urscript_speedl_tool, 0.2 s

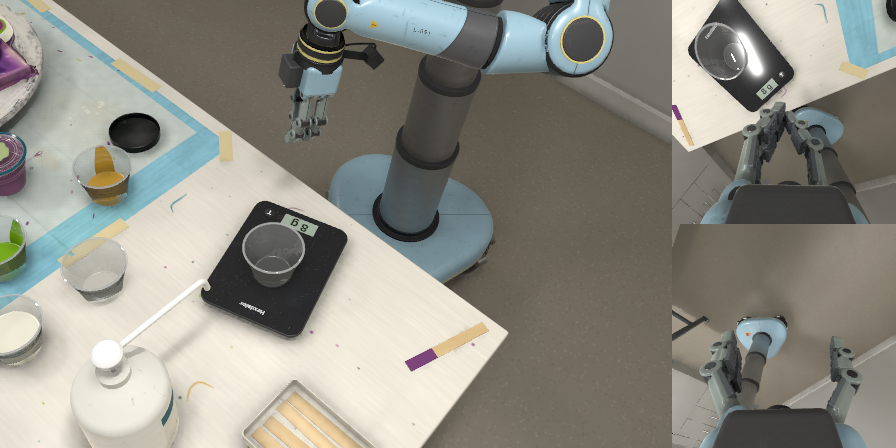R -172 657 1375, 0 100 0, -9 0 100, 104. L 20 723 712, -12 99 -9, -40 3 92, 0. Camera 907, 8 80 60, 99 -11 0

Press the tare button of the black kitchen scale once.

speedl(in_tool([0.000, 0.000, 0.000, 0.00, 0.00, 0.00]), a=5) # right
rq_move(0) # right
speedl(in_tool([0.086, -0.013, 0.193, 0.09, 0.23, -0.50]), a=5) # left
rq_move(255) # left
